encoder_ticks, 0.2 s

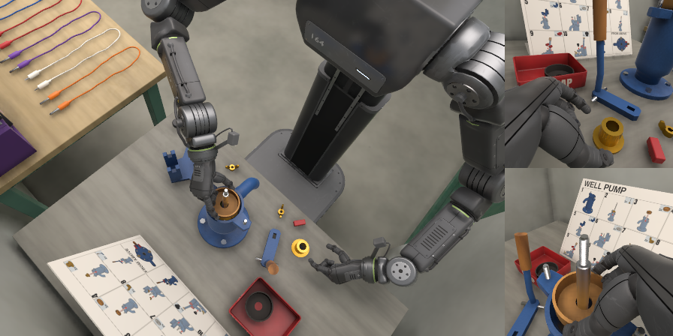R joints 41 42 -72 111 41 -37 65, 448 -6 207, -18 58 -80, 96 29 0, 44, tips 12 3 105, 13 80 106, 5 38 52, -9 36 47, -18 35 43. L joints -20 38 -4 87 106 -47 -34, 340 256 66, -14 -73 -67, -98 19 0, 34, tips 13 -7 105, 13 -72 105, 6 -37 63, -8 -34 56, -18 -33 50. Torso joints 815. Base. Camera 616 144 962, -34 -20 -92, -68 73 9
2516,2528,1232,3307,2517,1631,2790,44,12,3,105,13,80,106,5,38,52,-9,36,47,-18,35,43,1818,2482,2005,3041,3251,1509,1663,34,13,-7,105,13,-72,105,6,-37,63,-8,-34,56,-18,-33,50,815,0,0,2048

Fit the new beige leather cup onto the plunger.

2515,2525,1226,3295,2518,1638,2777,29,12,6,105,13,77,106,5,38,53,-9,36,47,-18,35,43,1819,2483,2004,3041,3250,1509,1664,34,12,-7,104,12,-72,105,6,-37,63,-9,-34,56,-18,-33,50,815,0,0,2048
